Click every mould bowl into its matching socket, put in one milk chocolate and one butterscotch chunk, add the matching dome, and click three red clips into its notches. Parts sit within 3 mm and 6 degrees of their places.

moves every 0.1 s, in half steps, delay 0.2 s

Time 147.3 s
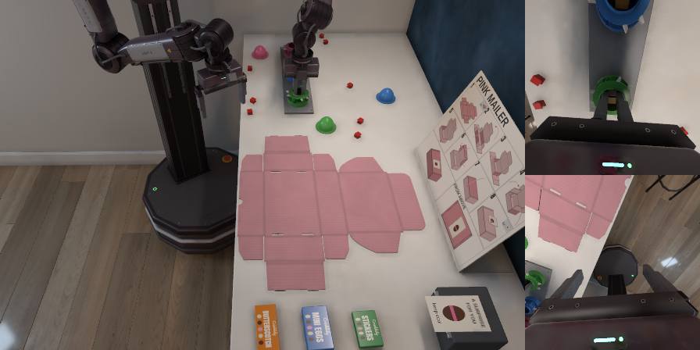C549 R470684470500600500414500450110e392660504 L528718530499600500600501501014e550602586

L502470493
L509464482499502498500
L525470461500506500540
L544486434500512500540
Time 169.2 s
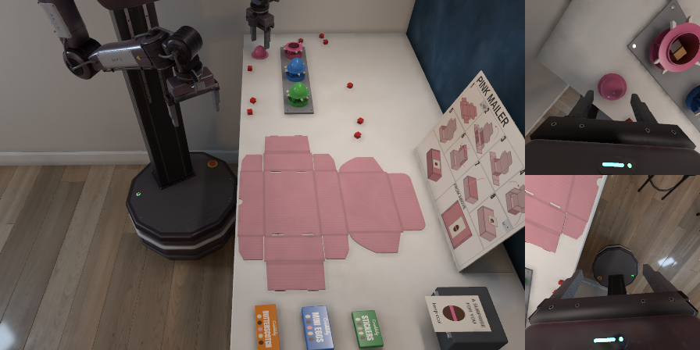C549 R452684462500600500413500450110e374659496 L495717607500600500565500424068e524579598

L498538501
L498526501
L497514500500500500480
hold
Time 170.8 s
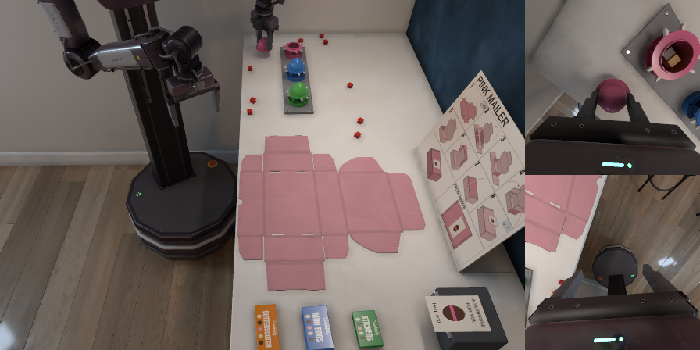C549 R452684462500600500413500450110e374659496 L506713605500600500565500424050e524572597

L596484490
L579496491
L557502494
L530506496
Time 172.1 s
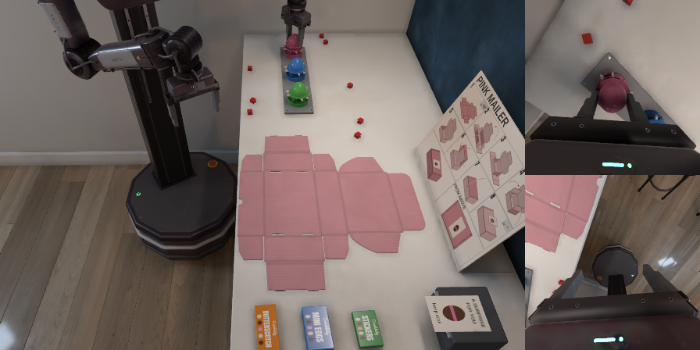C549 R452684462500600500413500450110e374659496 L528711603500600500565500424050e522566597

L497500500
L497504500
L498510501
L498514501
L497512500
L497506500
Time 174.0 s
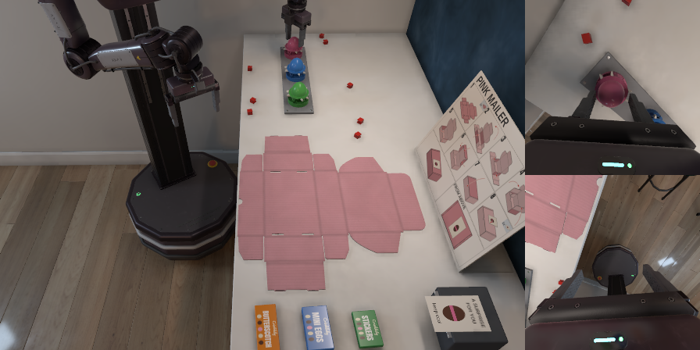C549 R452684462500600500413500450110e374659496 L529705600500600500565500424060e520560597

L536482400
L543494389500502500500e509526505
L544500385
L543500386499502498500
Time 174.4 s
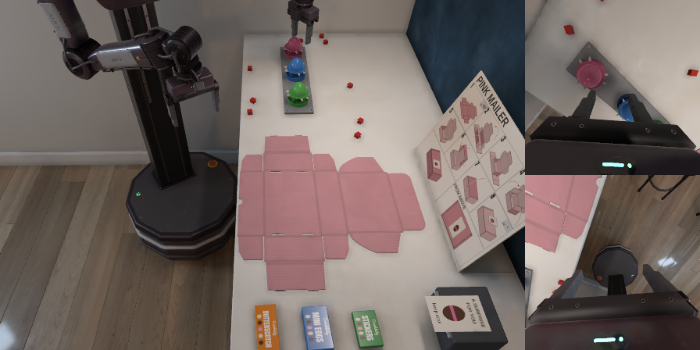C549 R452684462500600500413500450110e374659496 L537700579500600500564501423056e519559598

L540498386499504498500
L540498386
L542498384500502500500
L542498384500502500500
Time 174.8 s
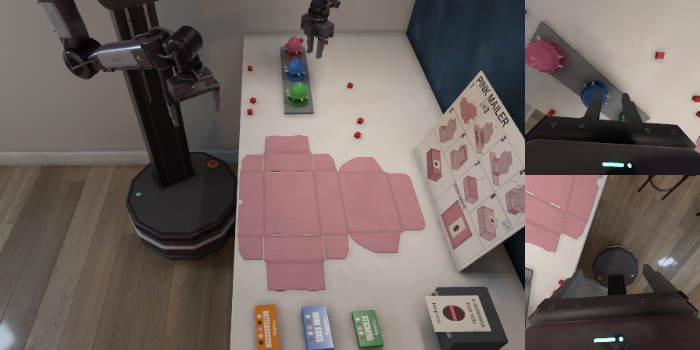C549 R452684462500600500413500450110e374659496 L545700557500600500562500422034e525572596

L541498387
L540498389502502499500
L541498387
L541498387500504500500
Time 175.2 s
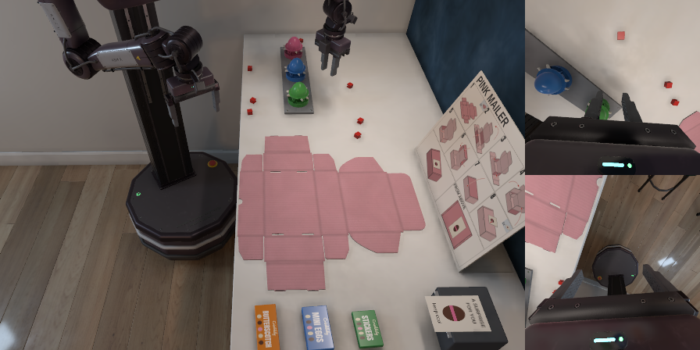C549 R452684462500600500413500450110e374659496 L555700531500600500562500421034e530593587

L540498386
L539500387e508552381
L538508393500502497500
L537520404500502497500
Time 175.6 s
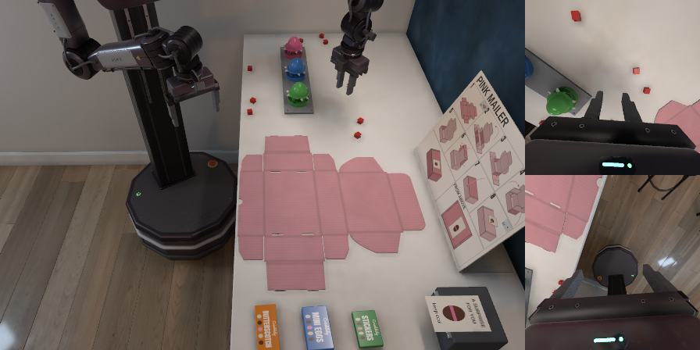C549 R452684462500600500413500450110e374659496 L566700503499600500560500420034e532610565

L525542430
L514560460
L505568488
L503564500
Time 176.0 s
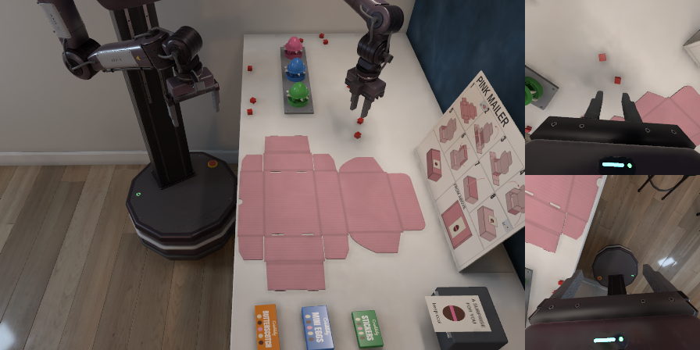C549 R452684462500600500413500450110e373659496 L571707487499600500559501419034e529615542

L498546504
L497524503
L497508503
hold
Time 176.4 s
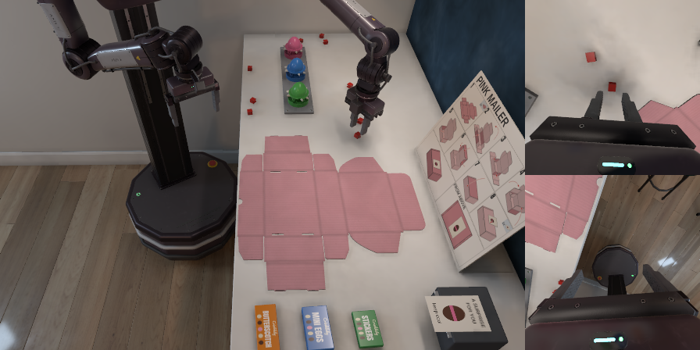C549 R452684462500600500413500450110e373659496 L572719486500600500559500419034e526618535

L497496503500502500500
hold
hold
hold
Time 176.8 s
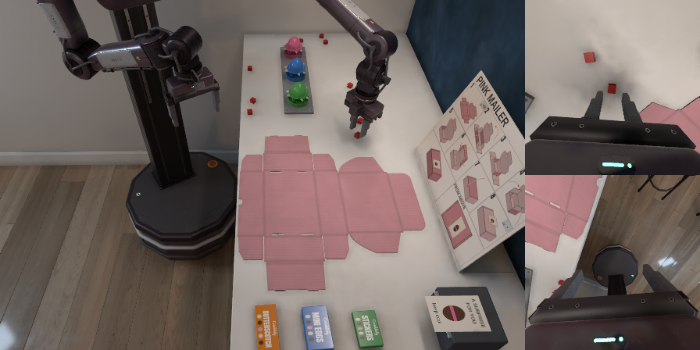C549 R452684462500600500413500450110e373659496 L572720486500600500558500419034e526618534

hold
hold
L493496504
L491496505
hold
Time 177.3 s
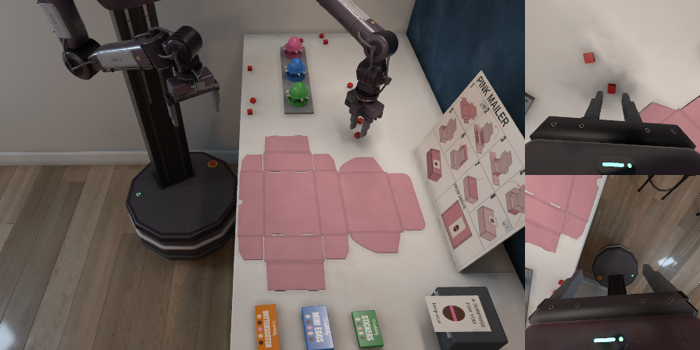C549 R452684462500600500413500450110e373659496 L572720486500600500559500419034e526618534

hold
L496496501
hold
L496498501
L494502502
L494508502
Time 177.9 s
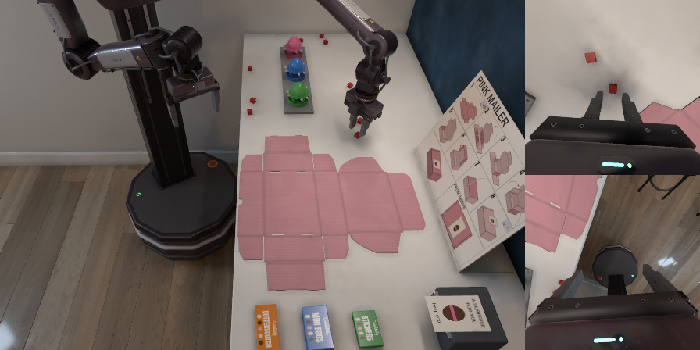C549 R452684462500600500413500450110e373659496 L572720486500600500559500419034e526619535

L494514502
L496516501
L496510501
L496504501
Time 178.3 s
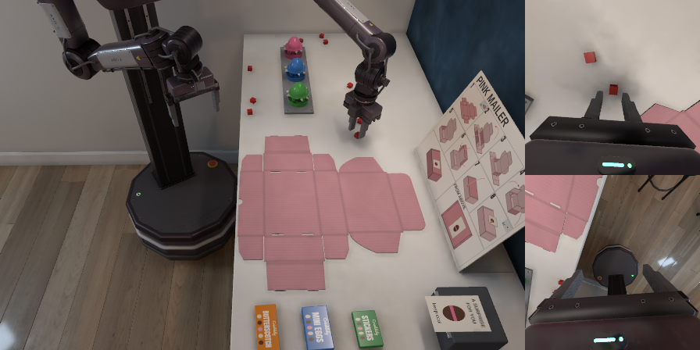C549 R452684462500600500413500450110e373659496 L572723486500600500559500419034e524620532

L495500504
L494498502499502498466
hold
L495496504500500500500
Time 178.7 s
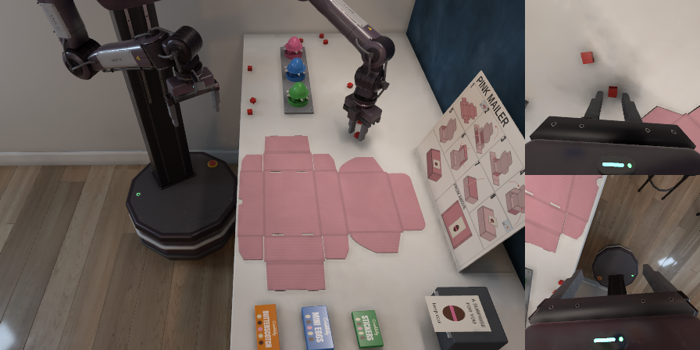C549 R452684462500600500413500450110e373659496 L572725486500600500558500419034e524620532

hold
hold
hold
L494490502
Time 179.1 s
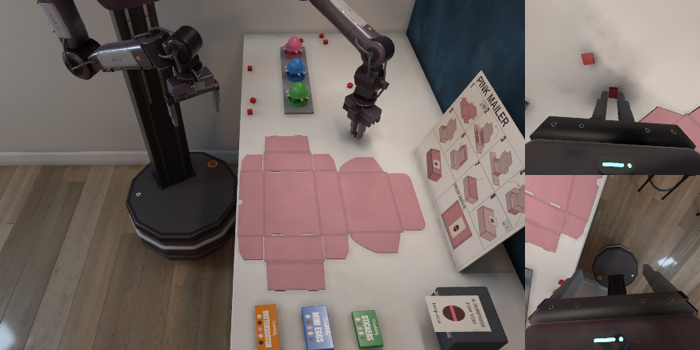C549 R452684462500600500413500450110e373659496 L572725486500600500558500419015e524620531

L493478504500498500500
L485466510500488500500
L473454520500474500500
L465444529500464500500
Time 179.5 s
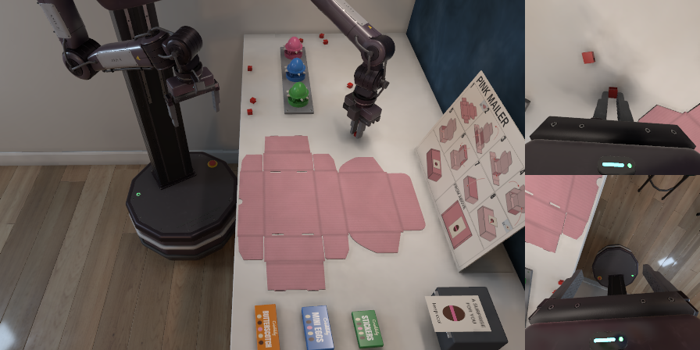C549 R452684462500600500413500450110e373659496 L571722486500600500560500420015e526619537

L451450541500448500500
L434466552498426501500
L423482561498412501500
L420492564500408503500
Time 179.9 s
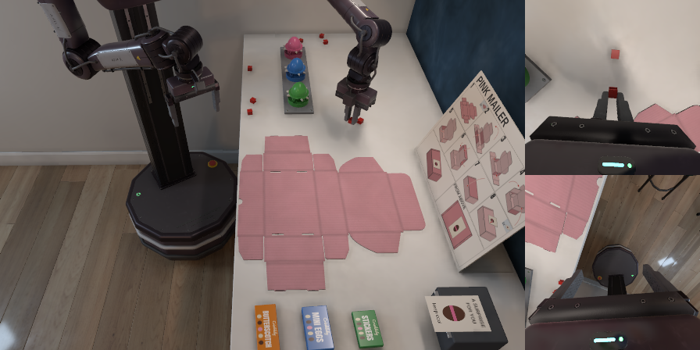C549 R452684462500600500413500450110e373659496 L563712494501600500583499444015e529618559

L420498564500408503500
L420500564501410502500
L430504556500420500500
L443510545500434500500e498474538
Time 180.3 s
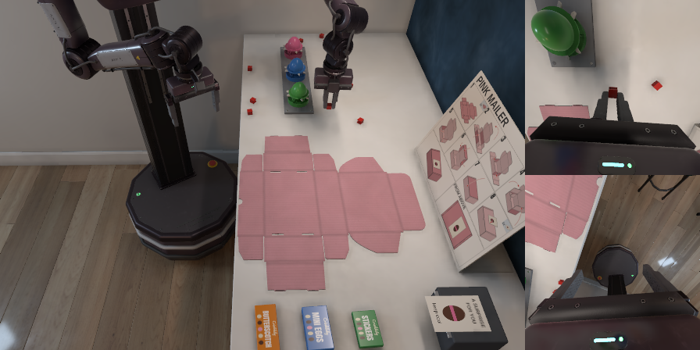C549 R452684462500600500413500450110e374659496 L546711508500600500600500510015e528615577

L463516531498456501500e498486520
L482520515498480501500e497504505
L493516504500494500500e497510497
hold
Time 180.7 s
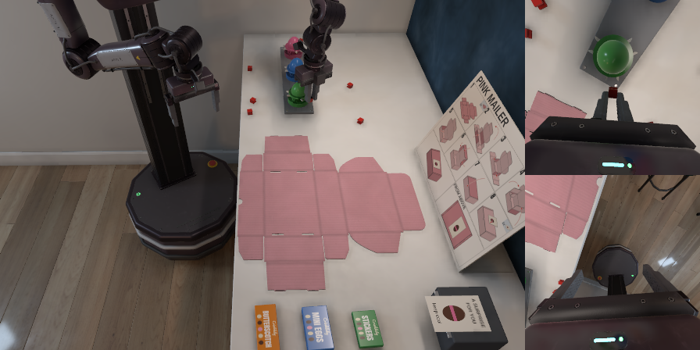C549 R452684462500600500413500450110e374659496 L536713517500600500587500550015e527611583

hold
hold
hold
hold
L498498501
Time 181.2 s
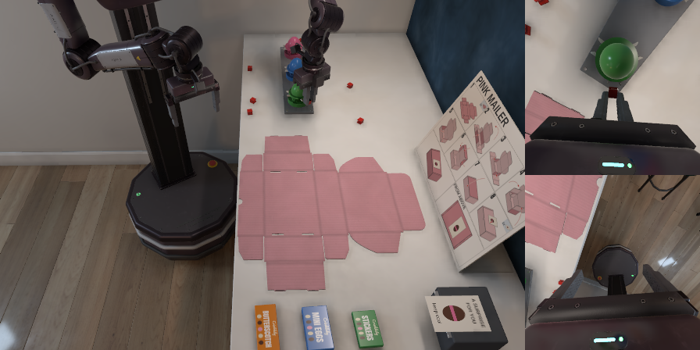C549 R452684462500600500413500450110e374659496 L536715517500600500586500551015e527612582

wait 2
L500498500
hold
L499498498
hold
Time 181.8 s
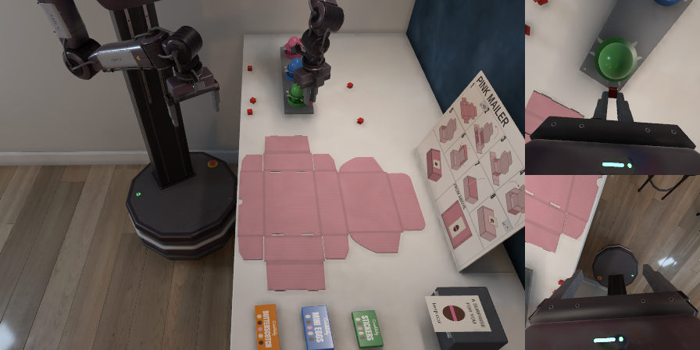C549 R452684462500600500413500450110e374659496 L536715517500600500586500551015e527612582

hold
L495498504
L494498508
L490498513501500502500
